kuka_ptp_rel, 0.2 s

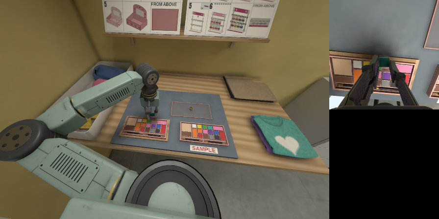R joints -82 96 79 126 80 95 129, 588 123 871, 1 1 -100, 11 -99 -1, 23. Torso joints 618. Base. Camera 233 10 1343, 64 8 -76, 13 -99 0

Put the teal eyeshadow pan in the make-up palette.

PTP_REL {A1 -1.58, A2 -0.75, A3 -0.18, A4 3.36, A5 -0.27, A6 -0.07, A7 1.83}
GRIP(0.5)
